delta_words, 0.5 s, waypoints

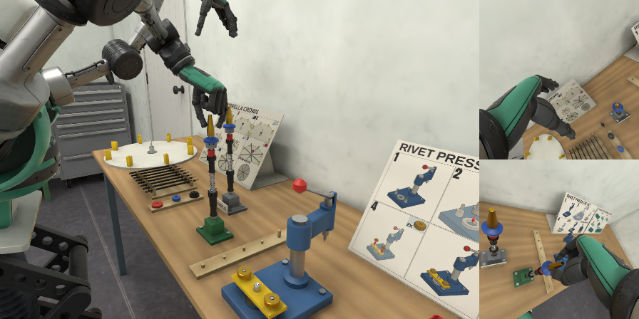R -70 155 743, 0 100 -1, 99 0 -16, 11, tips 15 29 124, 15 66 126, 7 45 65, -10 42 58, -22 41 52. L -69 -66 1011, 0 100 0, -90 0 -44, 96, tips 15 12 123, 21 -106 124, 4 -106 125, -13 -107 122, -28 -104 102. Base. Camera 468, 0 32 95, 100 1 0

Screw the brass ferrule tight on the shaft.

R left 2 down 2 tipaway 1 ccw 59 tipleft 1 close 1t500500500i500499500m499499508r500498507l501497505 L right 0 B500500500
